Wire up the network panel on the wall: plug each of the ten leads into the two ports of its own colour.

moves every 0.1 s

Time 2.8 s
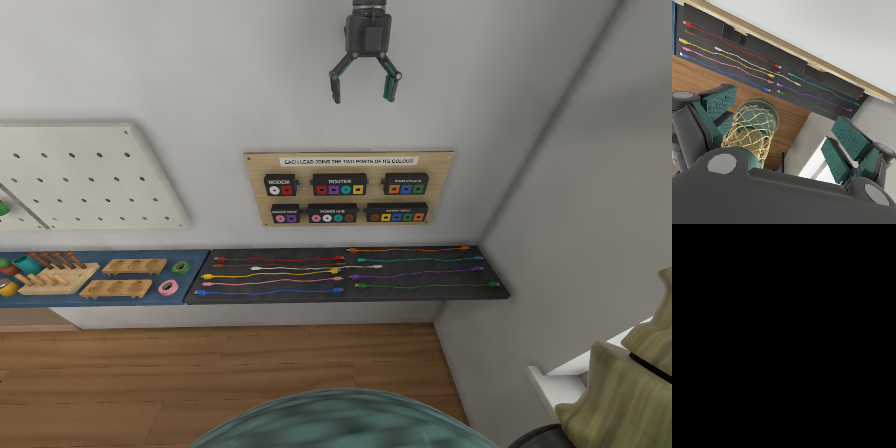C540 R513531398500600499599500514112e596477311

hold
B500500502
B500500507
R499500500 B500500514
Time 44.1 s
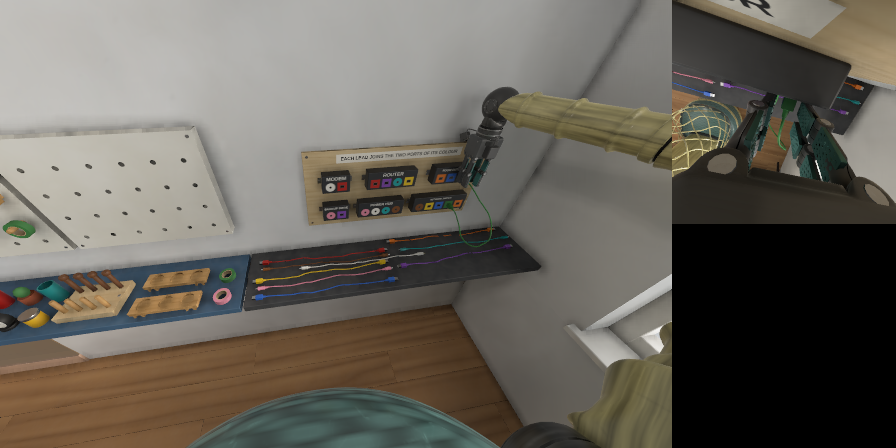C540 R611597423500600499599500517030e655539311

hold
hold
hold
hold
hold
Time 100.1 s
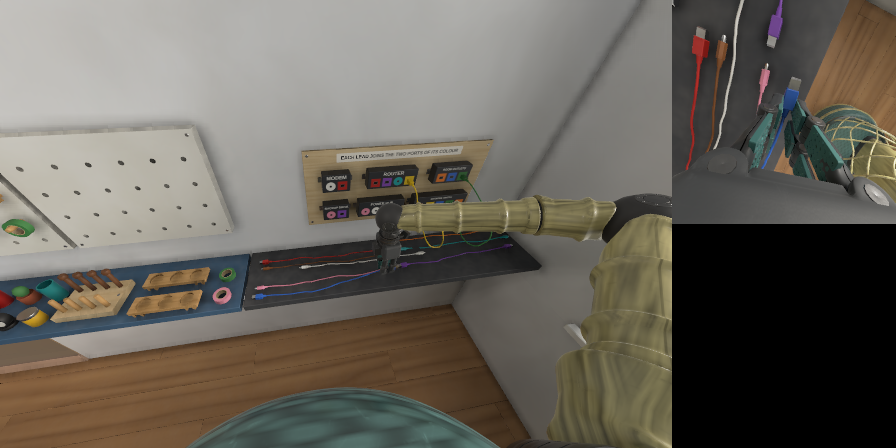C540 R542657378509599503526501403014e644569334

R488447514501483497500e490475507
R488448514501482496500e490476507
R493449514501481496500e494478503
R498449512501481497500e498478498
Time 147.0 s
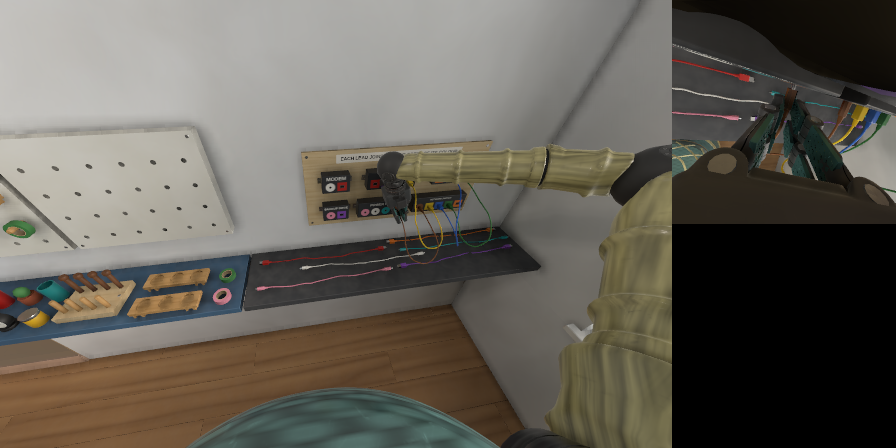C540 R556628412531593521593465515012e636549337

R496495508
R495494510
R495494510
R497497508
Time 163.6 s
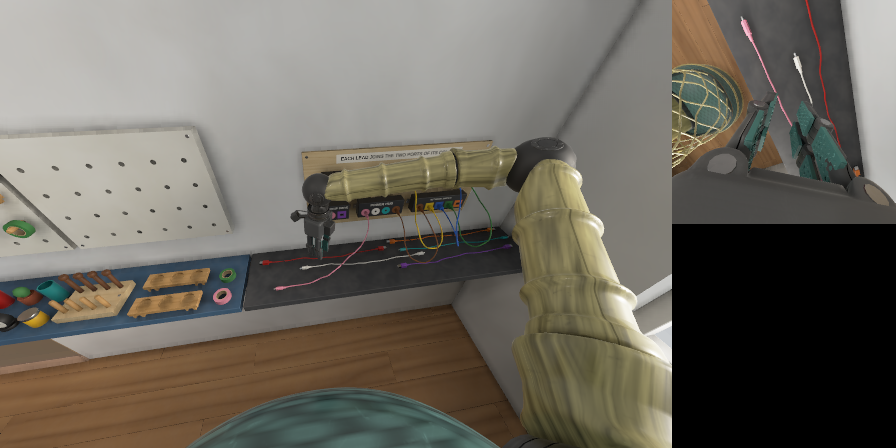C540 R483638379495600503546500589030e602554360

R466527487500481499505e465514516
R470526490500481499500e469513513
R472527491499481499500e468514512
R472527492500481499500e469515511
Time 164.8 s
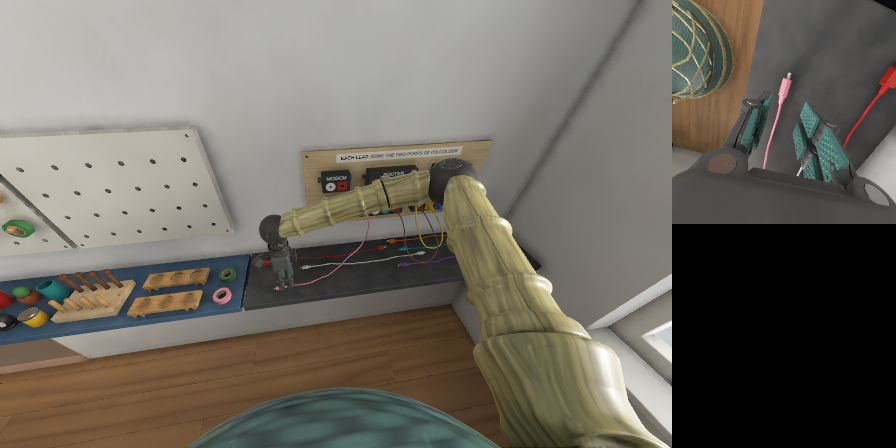C540 R453668370500600499480501598040e567571371

hold
hold
hold
hold
hold
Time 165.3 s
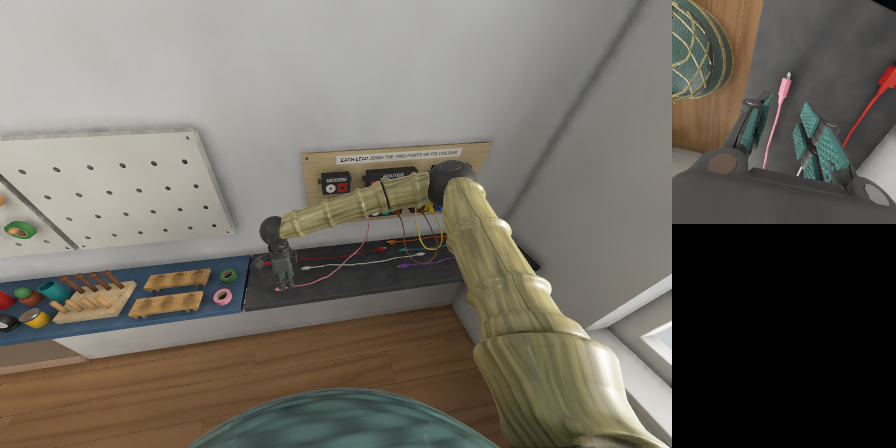C540 R453668370500600499481501598040e567571371

R498508497500500500482
R497516494
R497519495e495511501
R498517498e497513502
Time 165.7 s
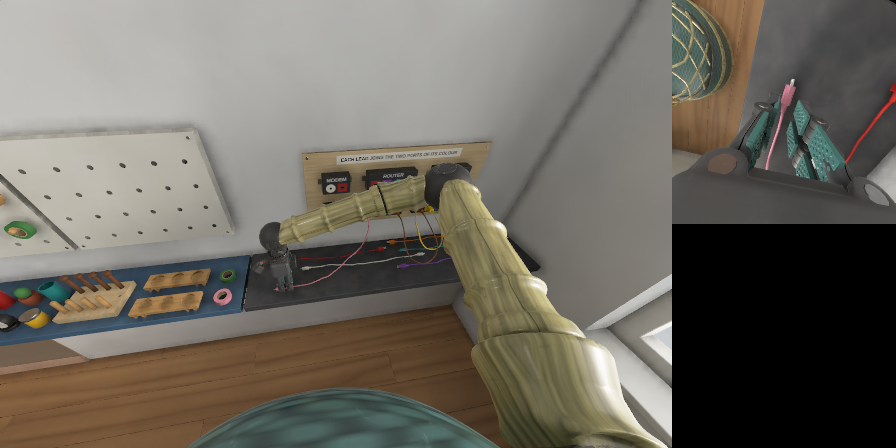C540 R452673369500600499480501598022e565574371

R500510499
hold
hold
R500501500500500500478
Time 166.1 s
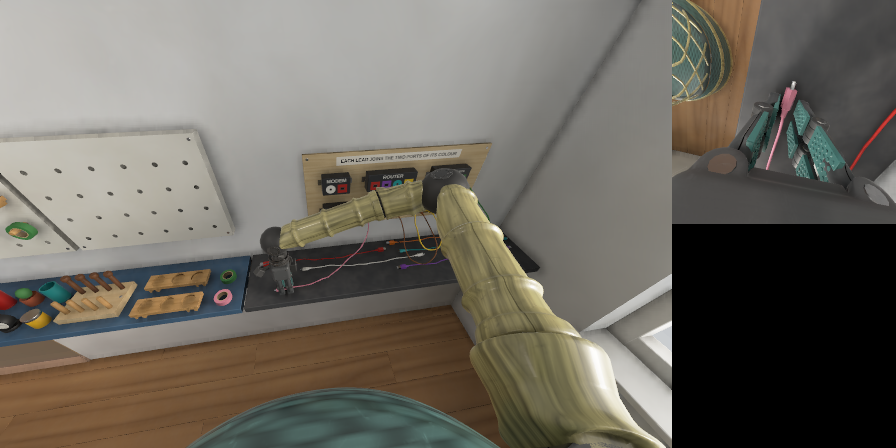C540 R452677369500600499481501598022e565577371

hold
hold
hold
hold
hold
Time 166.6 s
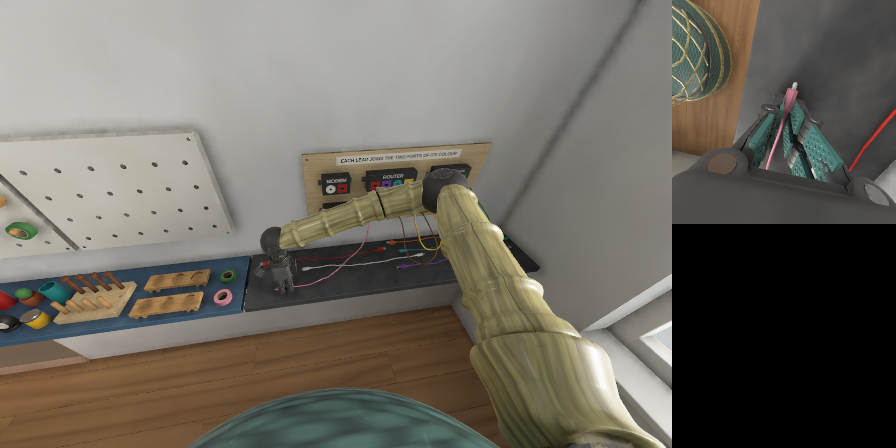C540 R452677369500600499481501598012e565577371

R500490499e503497499
R501480499e505492499
R504473501500502500500e508485498
R507470502500506501500e512482498
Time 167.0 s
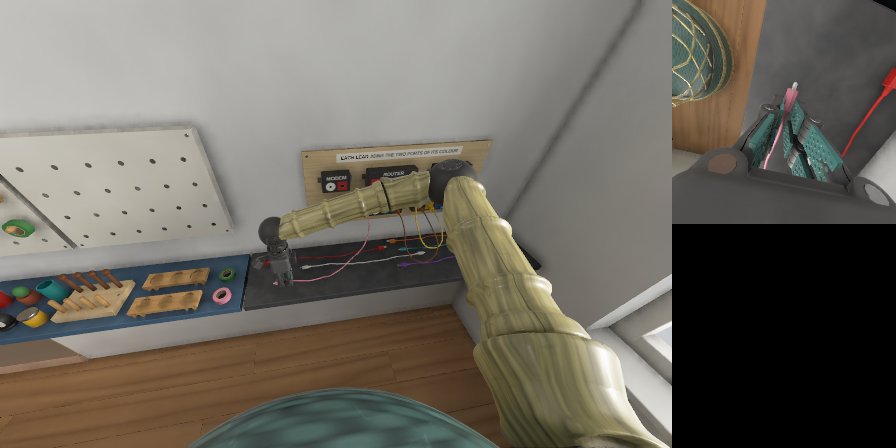C540 R453666369500600500483500599012e567570371

R513471501500511501500e521483496
R518470503500516502500e524484495
R522473503500518502500e529486493
R523470505500519502500e528484492
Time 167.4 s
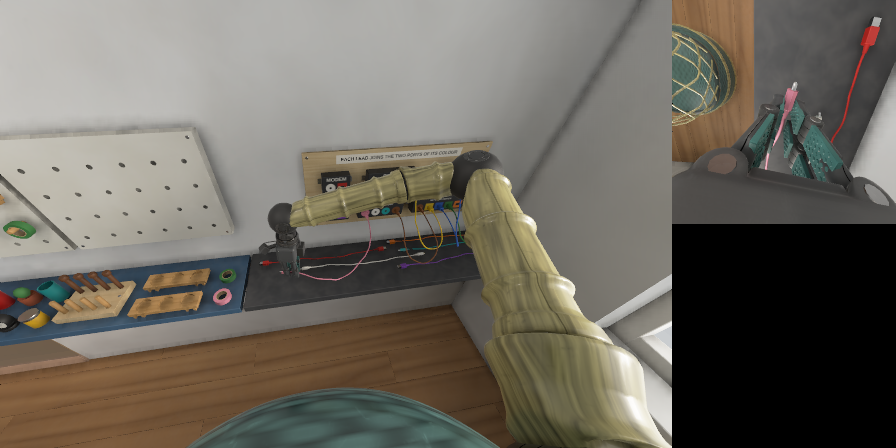C540 R462654370496600501507499600012e577564369

R522473503499518501500e528487492
R521472504500518501500e527484491
R522475504500519502500e526487490
R523476505500519502500
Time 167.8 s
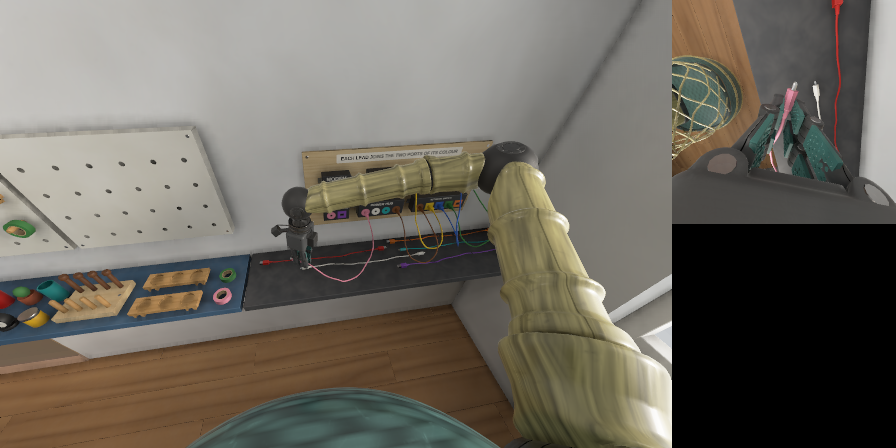C540 R471642372494600502534500594012e590558365

R524477506500518502500
R525478507501518502500e528488487
R524480507501518501500e528490487
R524483508501518501500e526491487
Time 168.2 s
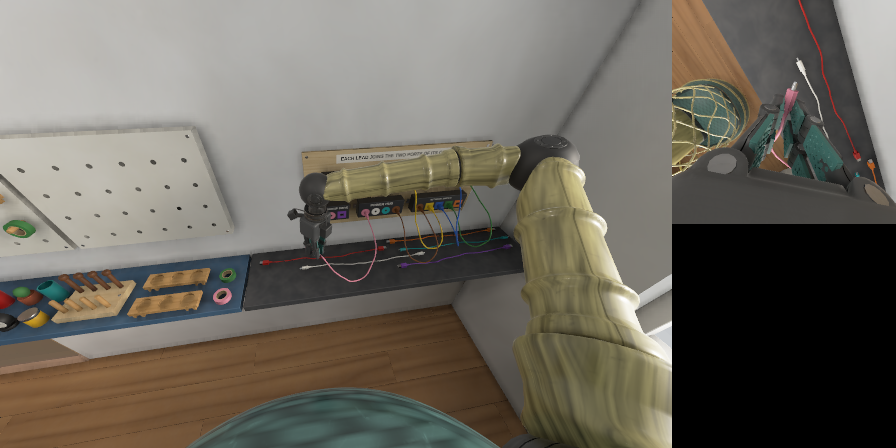C540 R482633375492600505559500581012e602553359

R522485509501518502500e522493488
R520487509502519502500e520494489
R517489509502519501500e515494491
R514491510501518501500e510496493
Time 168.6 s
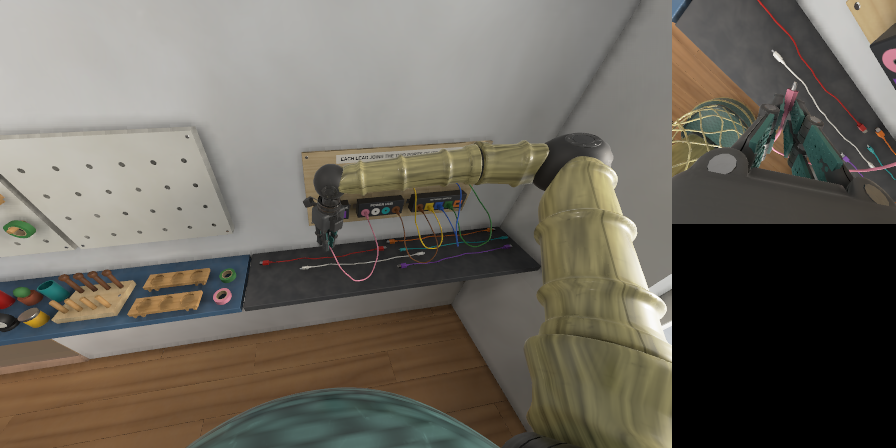C540 R490628379492599510579500561012e611550355

R512493510501518501500e508495494
R510494510502518500500e507493495
R509495511502518500500e503495497
R507496512502518501500e502497498
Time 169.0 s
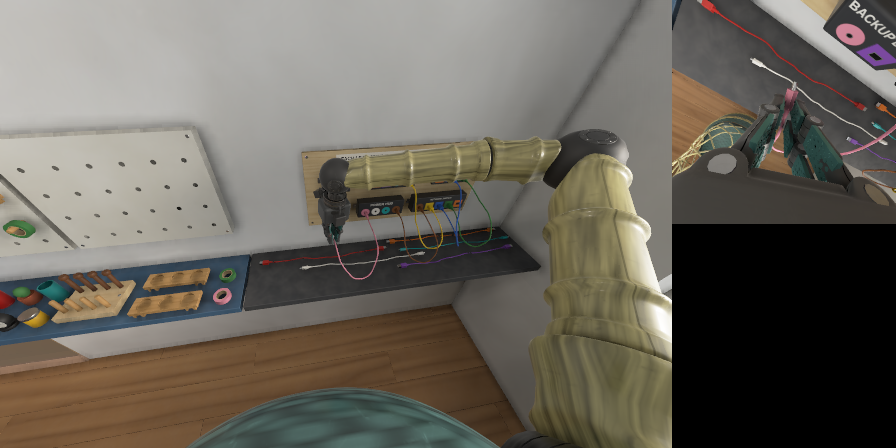C540 R495625384494599514593500538012e614548352

R506498512502518501500e500497499
R505499512502517500500e499497500
R503499517502512500500e498499501
R501500521501506500500e497500502
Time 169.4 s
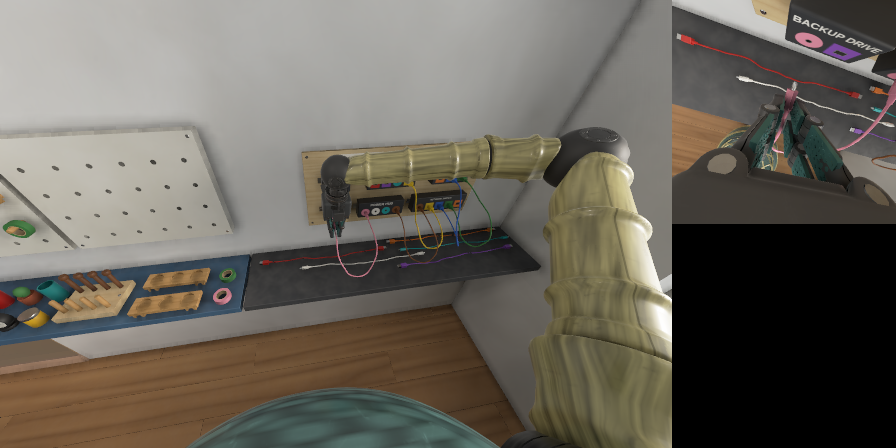C540 R497625391497598518599500517012e614547352

R499501522e494502504
R498502520500501500500e495503504
R498501512
hold
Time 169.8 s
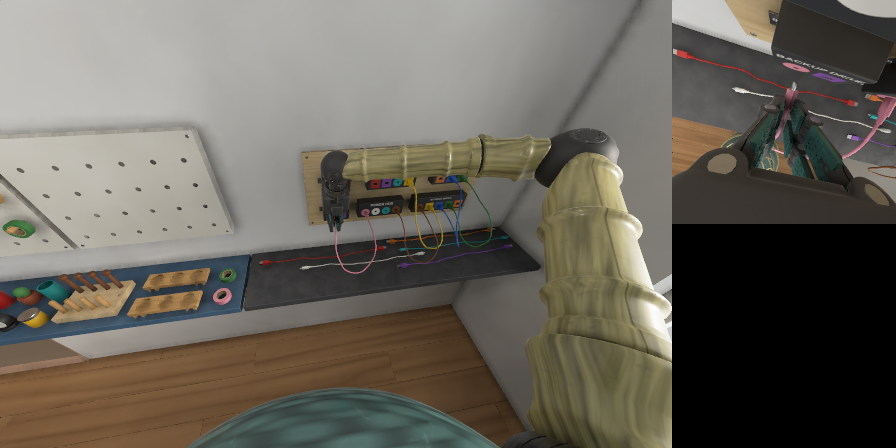C540 R496626398497598518599500516012e611548354

hold
R500500500
hold
hold
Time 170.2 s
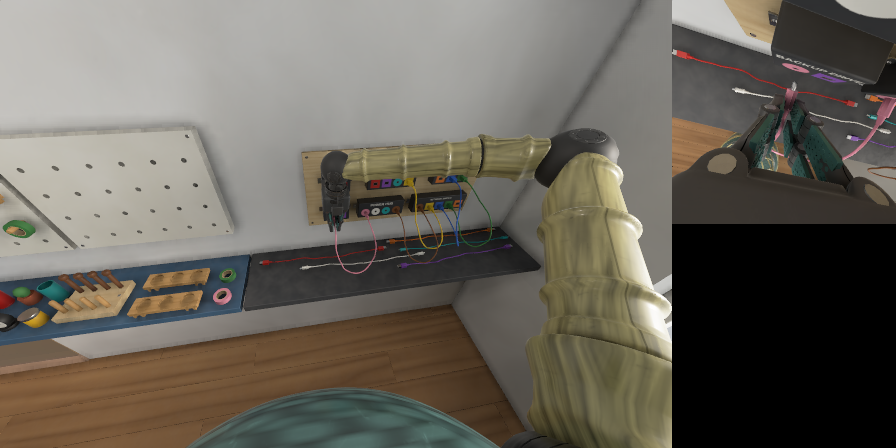C540 R496626398497598518599500516012e611548354

hold
hold
hold
R499500500
R498503504
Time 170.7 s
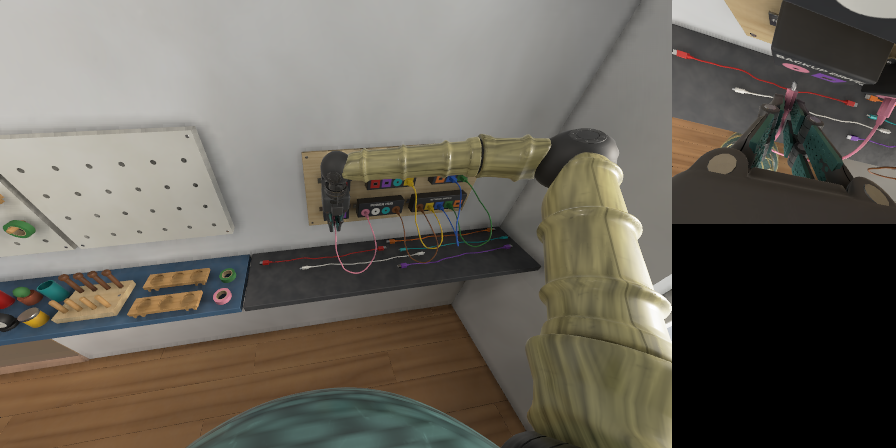C540 R496626398497598518599500516012e611548354

R497507508
R497509509
R497507508
R498503505
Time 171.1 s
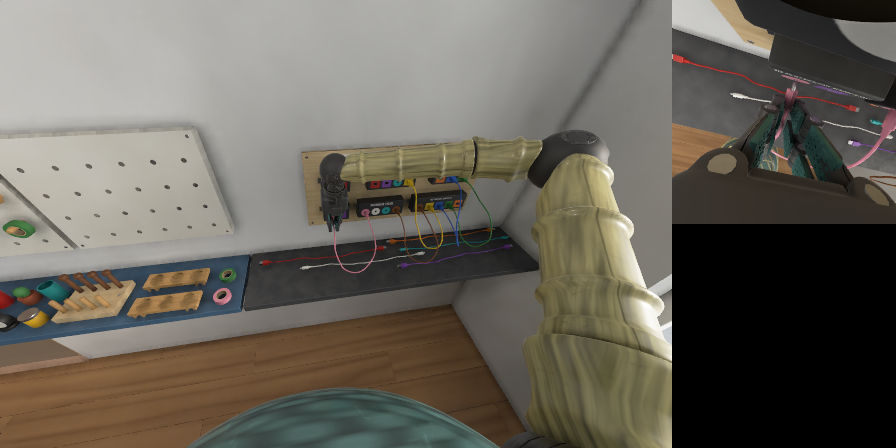C540 R495629401497598518599500516012e609549355

R499499503
R500494503
R500490503
R500491504502500500500e499500500
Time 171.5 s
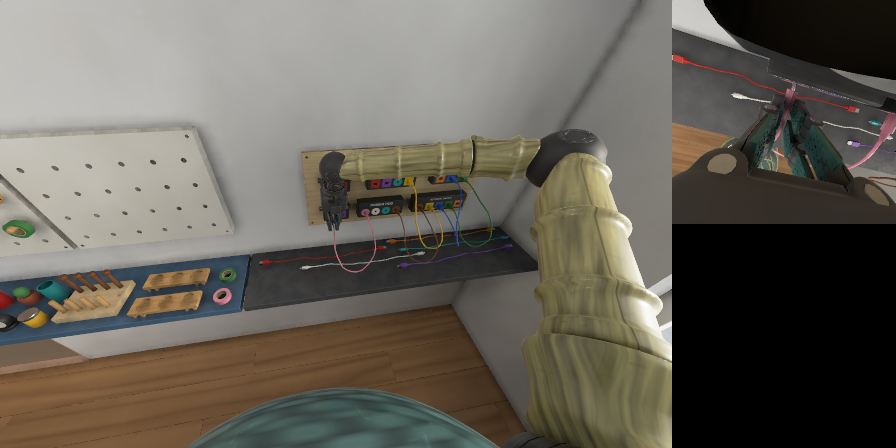C540 R495628402497599516599500516012e608549355

R500495503e500501500
hold
hold
R500497503
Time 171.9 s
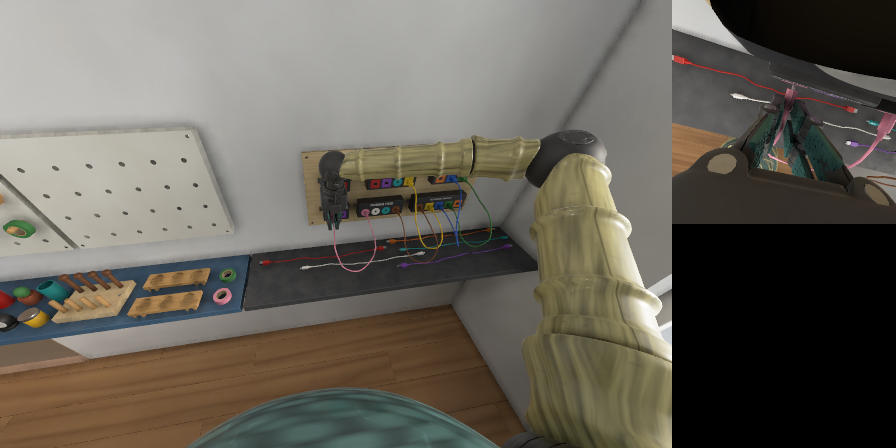C540 R495628402497599517599500516012e609549356

hold
hold
R499496506
R499495508
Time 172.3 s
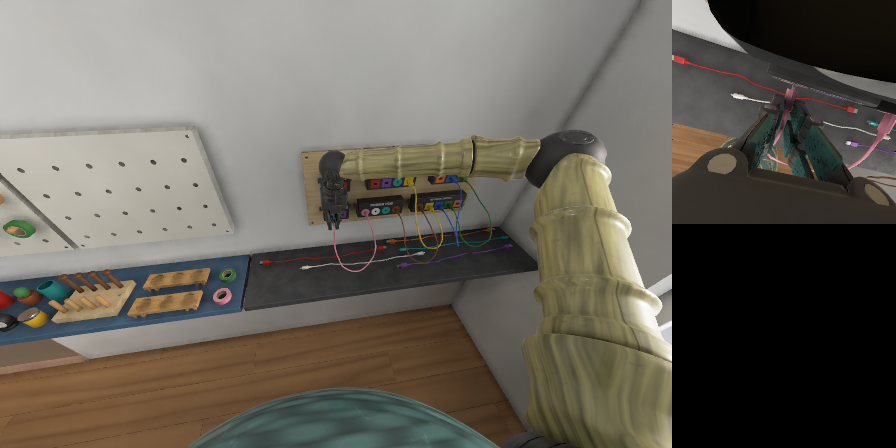C540 R495628403497599517599500516012e608549356

R498494509
R498494511
R498498510
R499501507
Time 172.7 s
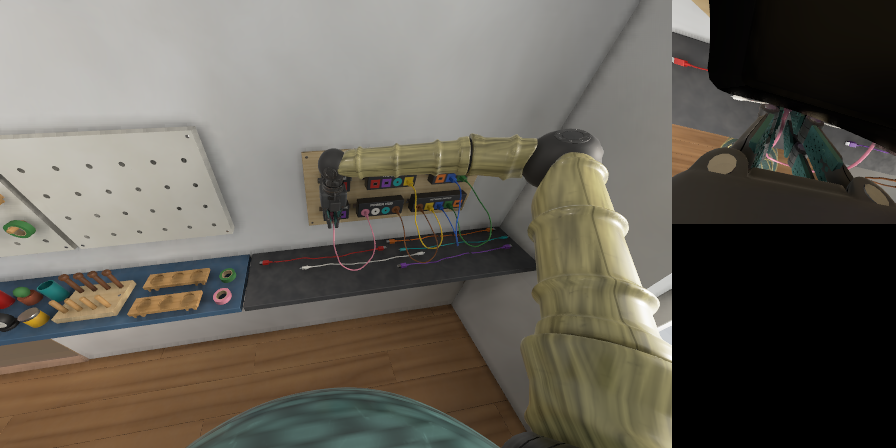C540 R494627404498599516599500516012e607549356

R498501506
hold
hold
hold
R499500502
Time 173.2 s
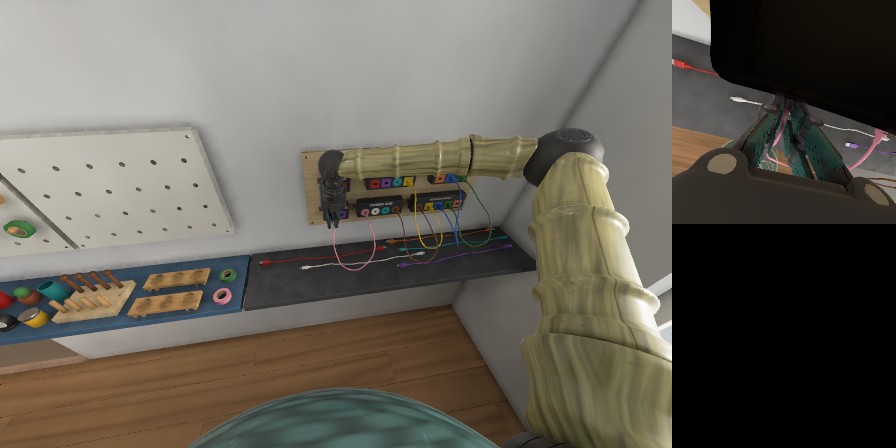C540 R494628404498598518599500516012e607549356

R499499498
R499499497
R500499497
hold
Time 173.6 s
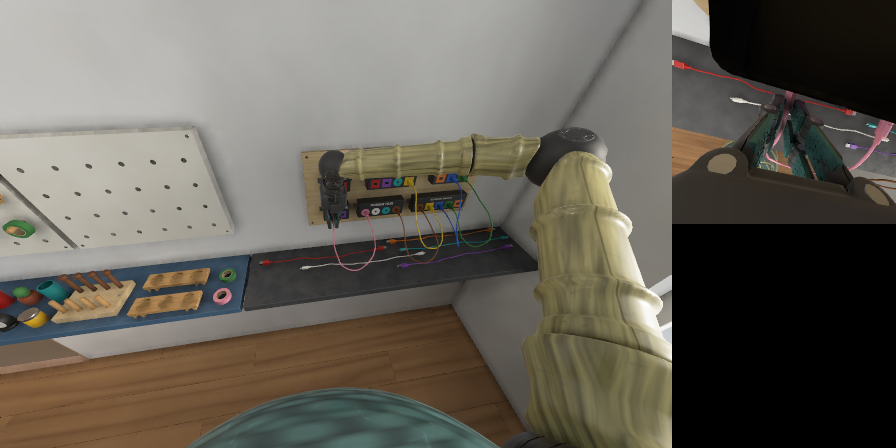C540 R495628404497598519599500516012e608548355

hold
R499499503e498505502
R499499507
R499500504
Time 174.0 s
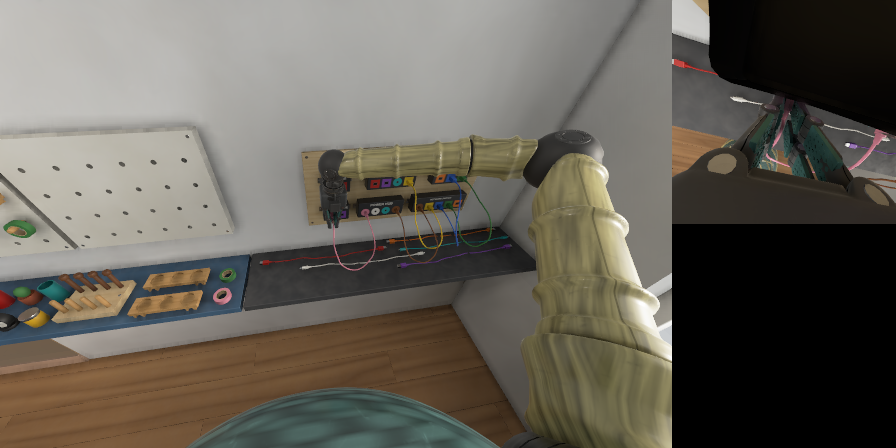C540 R494628404497598517599500516012e608549357

R500500500501500500518
R500500499
hold
hold
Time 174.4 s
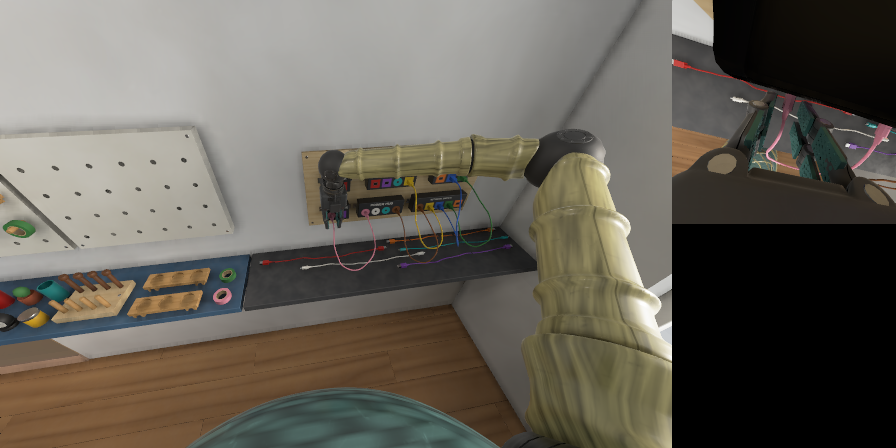C540 R494628404497598518599500516030e608549356

hold
hold
R501491495
R504482489500499500500
R510479481500495500500e517493489
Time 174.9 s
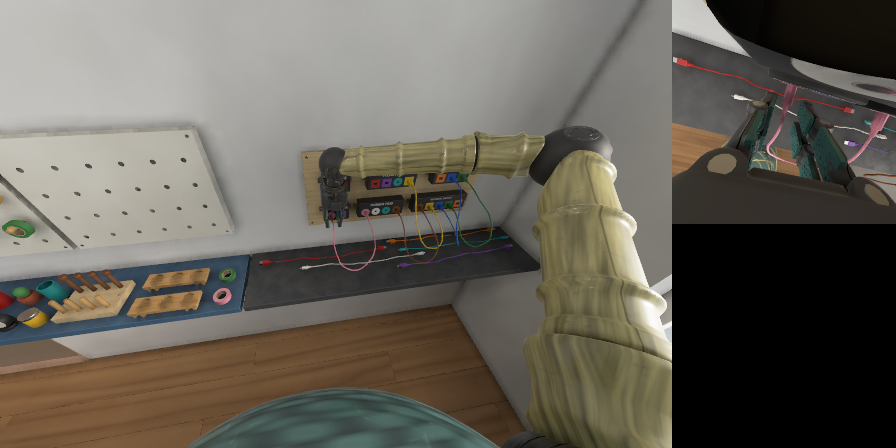C540 R495624401497598518599500517030e610546354

R518482474499490500500e525497485
R526486468499485500500e534498479
R530488463500482500500e540500474
R532490461499481499500e541503472
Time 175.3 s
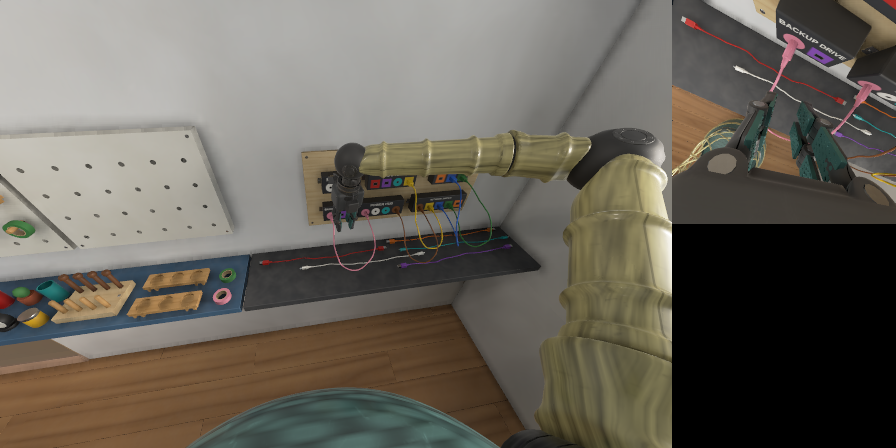C540 R505617388493598517593500536030e624546346

R533491461499481499500e541505470
R534493463499481499500e541507468
R535496464499481499500e539510467
R534502467499481499500e537513467
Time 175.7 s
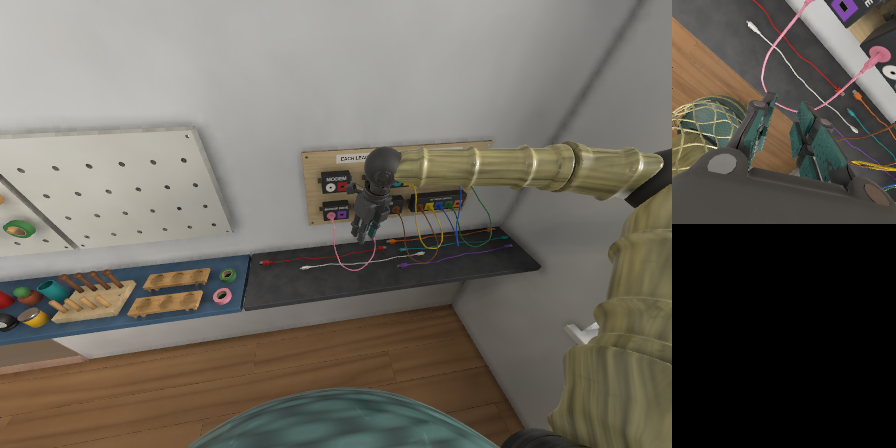C540 R520614373490598515579499561030e642549332

R532508471499481500500e534516467
R531513475498481499500e531518469
R530518479499481499500
R528522483499481499500
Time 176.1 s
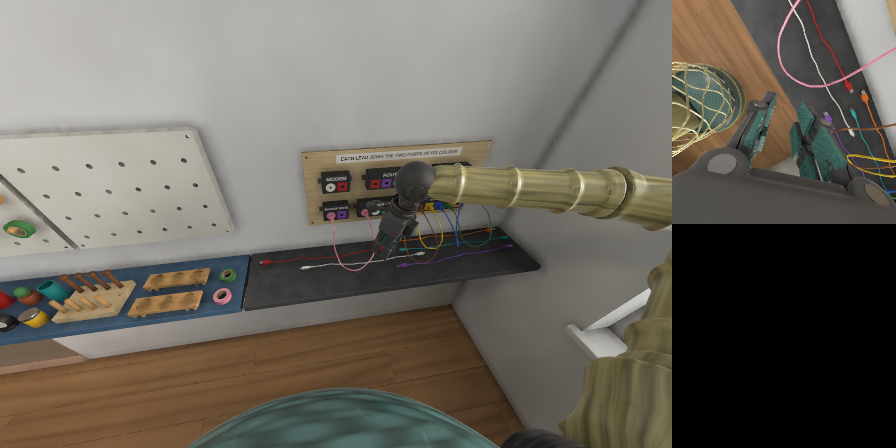C540 R534619362487599510559499581030e656556318

R527526486499481499500
R526530489500481499500
R526533491500481499500
R526536494499482499500
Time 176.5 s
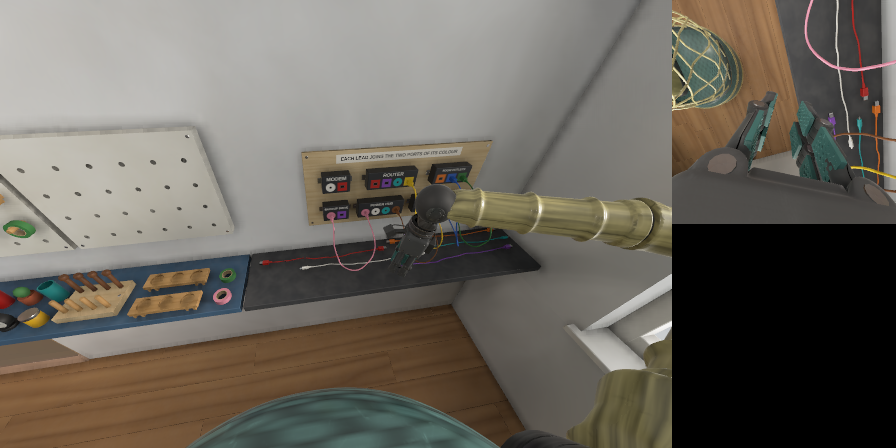C540 R546632356485599506533500594030e665565307

R525539498500482499500e513521480
R523538503500481500500
R523536507500481500500
R522532513500481499500
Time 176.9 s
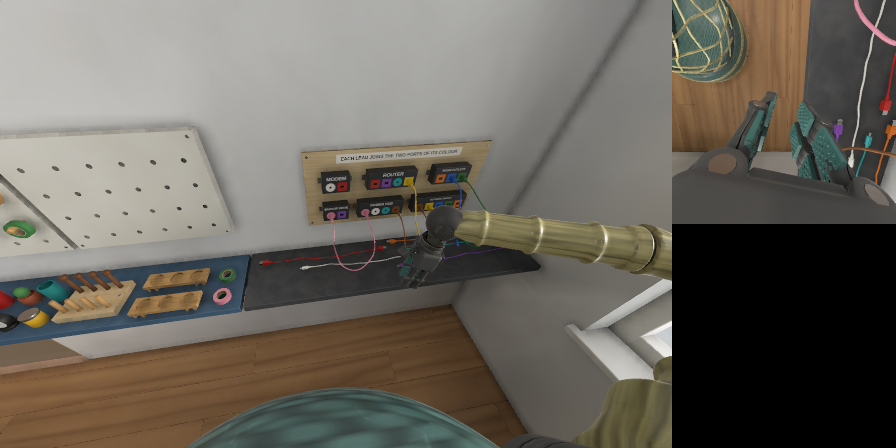C540 R556649357484599501506500600030e669572299

R520529518500482499503
R519526527501486499500
R519524534501491499506
R518519542e491502517
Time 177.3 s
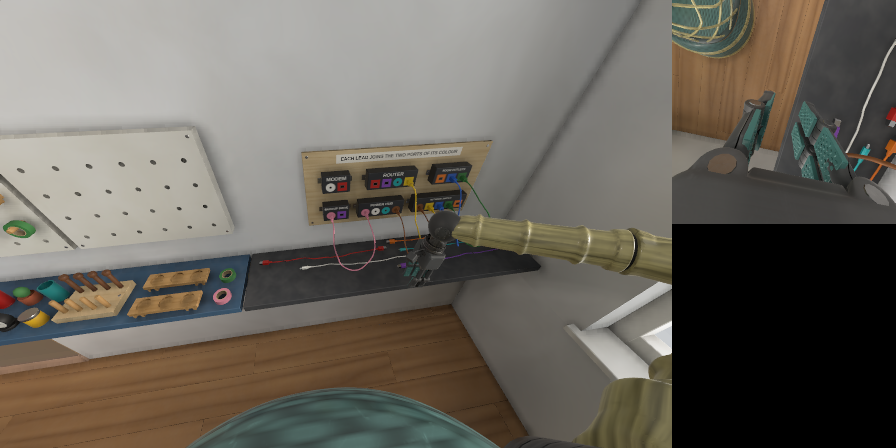C540 R565661369485599497484500599036e668574302

R515515547500499499503e488501522
R512510550e486501524
R509506550501501498500e486500524
R507501541
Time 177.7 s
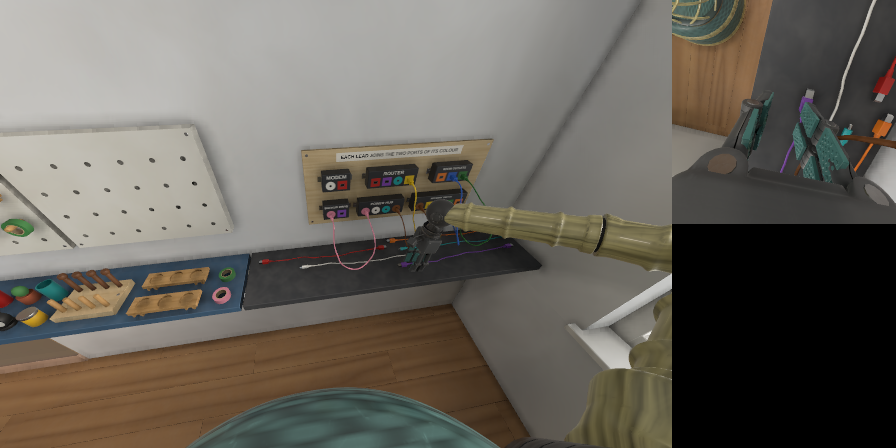C540 R571665389486599497484501599039e662573312

R503499528
R501499514
R499499504
hold
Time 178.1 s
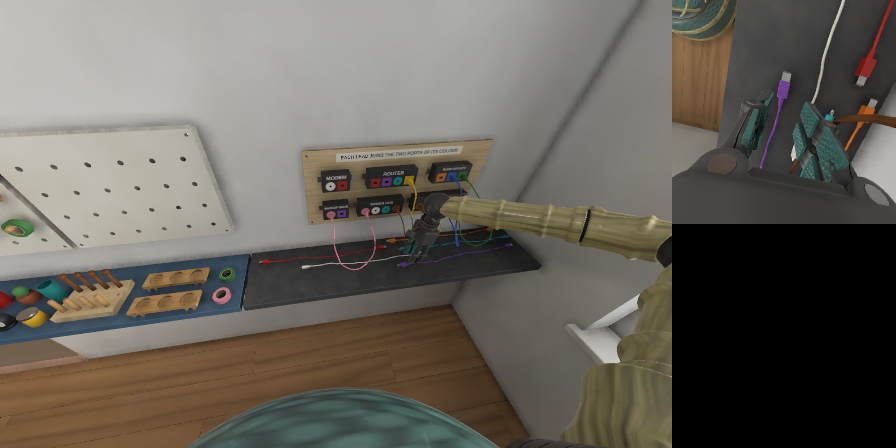C540 R572666397487599497484501599039e659572316

hold
hold
R500500499
hold
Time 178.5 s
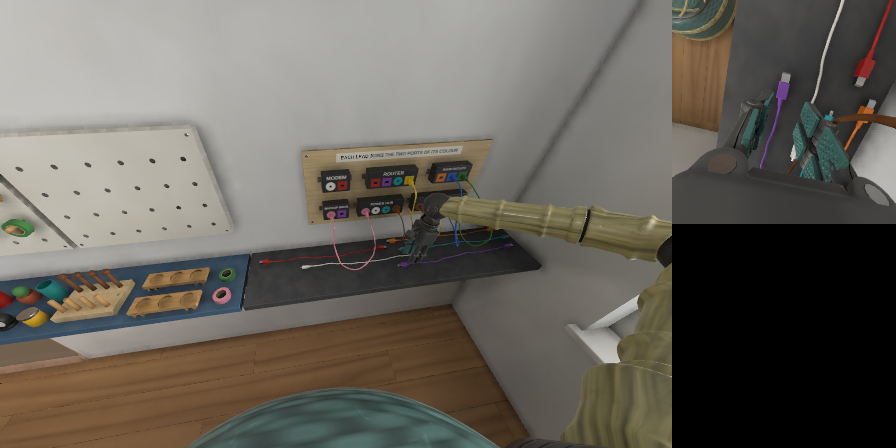C540 R572666397487599497484500599039e659572316

hold
R500499500
R500501499500499500485
R499509497500496500500
R498517495500494500500
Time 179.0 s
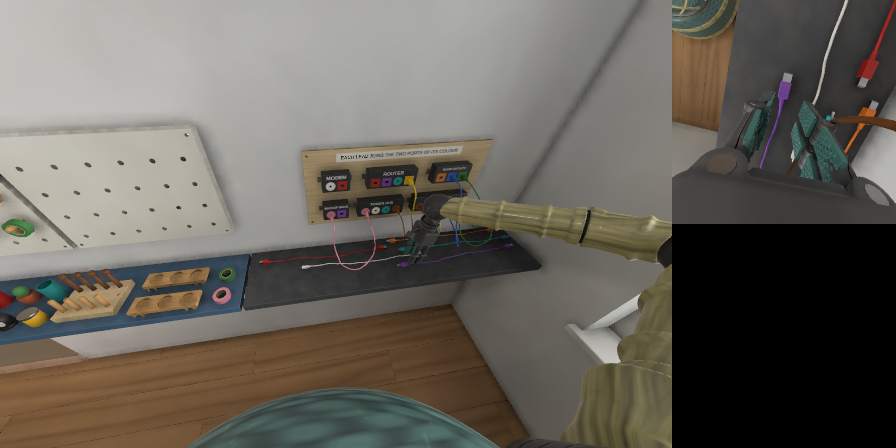C540 R572667397487599497482500598026e659573316

R498520496
R498517498
R498509499
R499502499500500500476e501504499
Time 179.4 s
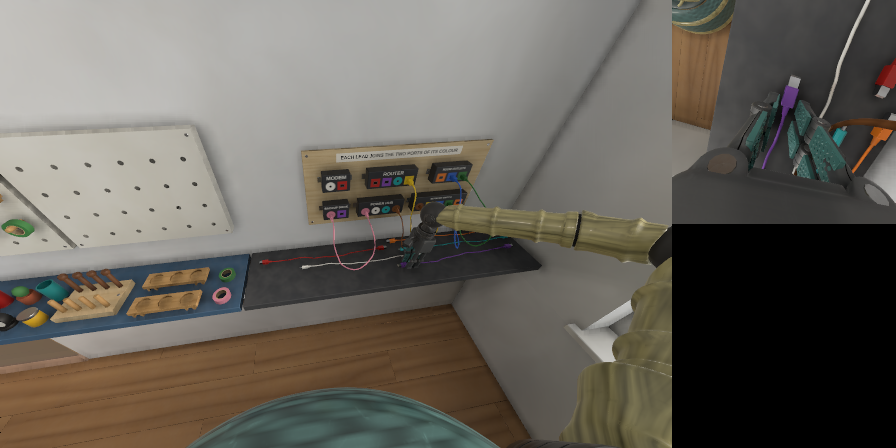C540 R572673396488599497478500598024e658574318

hold
hold
R499502501
hold
hold
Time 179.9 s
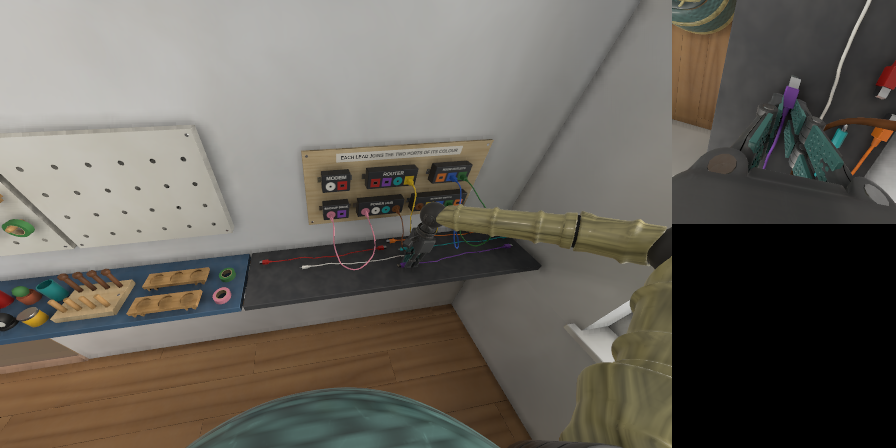C540 R572674395487599497478501598014e658575318

R500502500
hold
R501495500
R502485500
R502478492
R500477479
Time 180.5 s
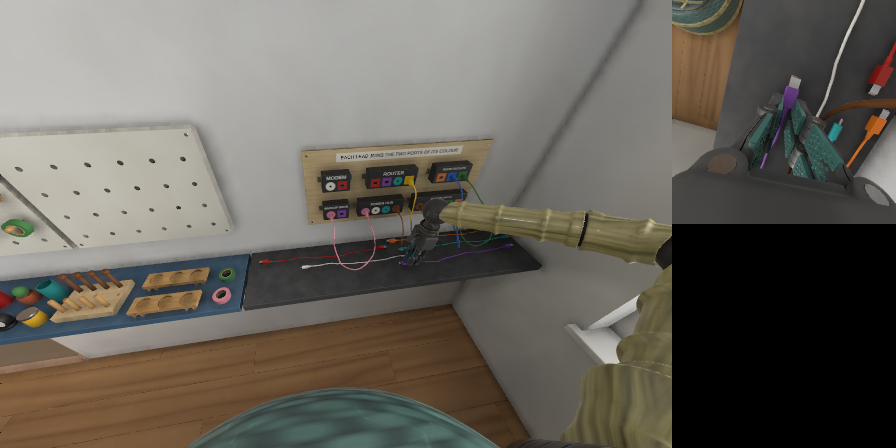C540 R572669394487599497478500598014e660573315

R499484465
R497493453499500501500e518504471
R490491451e516505472
R482483456
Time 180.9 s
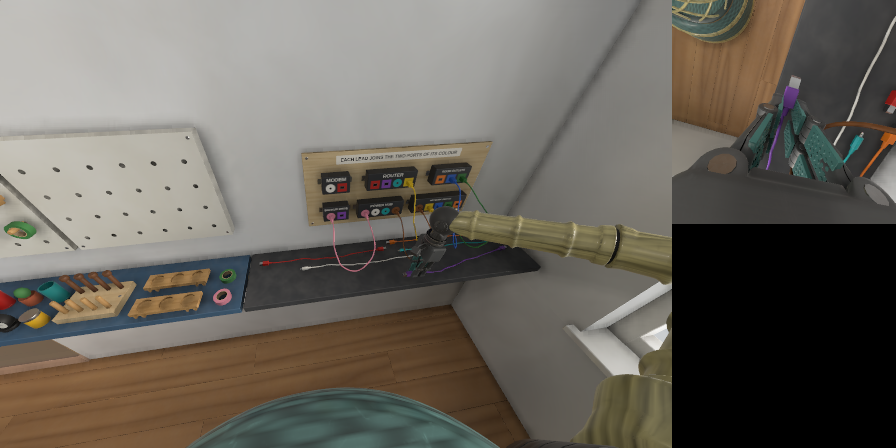C540 R570664376486599497478500598014e667574304

R479480471499505501500
R481481488499512501500
R484484499499517501500
R484483504500519501500
